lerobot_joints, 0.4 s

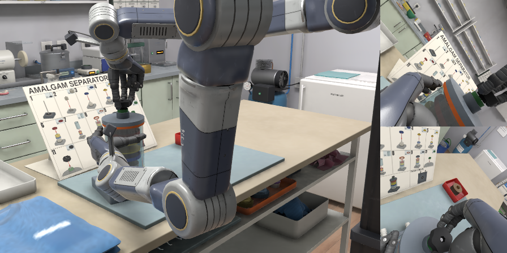R joints -7 81 -80 48 43 -107 111, 606 -32 260, 0 0 -100, 45 -89 0, 36, tips 15 20 124, 24 71 125, 6 71 126, -10 43 56, -22 42 51. L joints -15 14 3 60 133 -30 -42, 600 -15 179, 34 -93 11, -94 -34 0, 96, tips 15 18 120, 21 -110 122, 4 -112 122, -12 -113 118, -28 -110 98. Torso joints 735. Base. Camera -280 663 515, 65 -70 -28, -73 -68 0
{"right_j1.pos": -7.1, "right_j2.pos": 81.3, "right_j3.pos": -79.9, "right_j4.pos": 47.8, "right_j5.pos": 42.6, "right_j6.pos": -107.0, "right_j7.pos": 111.4, "right_grip.pos": 37, "right_thumb_x.pos": 15.2, "right_thumb_y.pos": 20.4, "right_thumb_z.pos": 124.4, "right_index_x.pos": 23.7, "right_index_y.pos": 70.9, "right_index_z.pos": 125.4, "right_middle_x.pos": 6.1, "right_middle_y.pos": 71.3, "right_middle_z.pos": 125.5, "right_ring_x.pos": -10.0, "right_ring_y.pos": 43.1, "right_ring_z.pos": 55.6, "right_little_x.pos": -21.9, "right_little_y.pos": 42.0, "right_little_z.pos": 50.6, "left_j1.pos": -14.6, "left_j2.pos": 14.2, "left_j3.pos": 3.5, "left_j4.pos": 59.5, "left_j5.pos": 132.5, "left_j6.pos": -29.9, "left_j7.pos": -41.8, "left_grip.pos": 100, "left_thumb_x.pos": 14.8, "left_thumb_y.pos": 18.3, "left_thumb_z.pos": 119.9, "left_index_x.pos": 20.9, "left_index_y.pos": -110.1, "left_index_z.pos": 122.4, "left_middle_x.pos": 3.6, "left_middle_y.pos": -112.4, "left_middle_z.pos": 121.8, "left_ring_x.pos": -12.4, "left_ring_y.pos": -112.9, "left_ring_z.pos": 118.3, "left_little_x.pos": -28.3, "left_little_y.pos": -109.6, "left_little_z.pos": 98.0, "t1.pos": 734.8, "forward.pos": 0.0, "left.pos": 0.0, "turn_left.pos": 0.0}

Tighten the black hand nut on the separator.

{"right_j1.pos": 9.4, "right_j2.pos": 80.8, "right_j3.pos": -84.9, "right_j4.pos": 72.0, "right_j5.pos": 42.7, "right_j6.pos": -87.9, "right_j7.pos": 84.1, "right_grip.pos": 49, "right_thumb_x.pos": 14.6, "right_thumb_y.pos": 13.8, "right_thumb_z.pos": 124.6, "right_index_x.pos": 23.9, "right_index_y.pos": 78.2, "right_index_z.pos": 125.5, "right_middle_x.pos": 6.0, "right_middle_y.pos": 78.6, "right_middle_z.pos": 125.7, "right_ring_x.pos": -10.0, "right_ring_y.pos": 42.1, "right_ring_z.pos": 57.6, "right_little_x.pos": -21.9, "right_little_y.pos": 41.0, "right_little_z.pos": 51.6, "left_j1.pos": -14.5, "left_j2.pos": 14.2, "left_j3.pos": 3.4, "left_j4.pos": 59.6, "left_j5.pos": 132.4, "left_j6.pos": -29.9, "left_j7.pos": -41.7, "left_grip.pos": 100, "left_thumb_x.pos": 14.9, "left_thumb_y.pos": 18.1, "left_thumb_z.pos": 119.1, "left_index_x.pos": 21.0, "left_index_y.pos": -114.6, "left_index_z.pos": 120.1, "left_middle_x.pos": 3.6, "left_middle_y.pos": -112.4, "left_middle_z.pos": 121.7, "left_ring_x.pos": -13.3, "left_ring_y.pos": -113.0, "left_ring_z.pos": 118.5, "left_little_x.pos": -28.3, "left_little_y.pos": -110.1, "left_little_z.pos": 98.0, "t1.pos": 734.4, "forward.pos": 0.0, "left.pos": -0.1, "turn_left.pos": 0.0}
